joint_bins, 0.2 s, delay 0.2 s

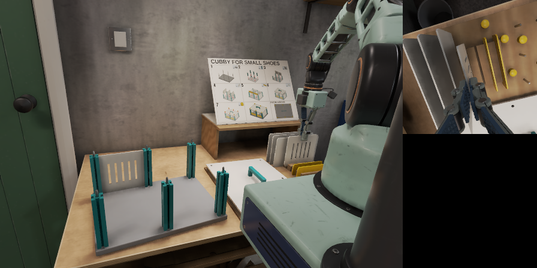R joints 44 57 17 67 -16 59 65, 548 -360 151, 0 0 -100, -100 2 0, 3. Torso joints 403. Base. Camera -166 328 453, 89 -32 -33, -32 -95 4

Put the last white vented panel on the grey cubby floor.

123 112 135 145 125 129 141 0 128 128 128 128
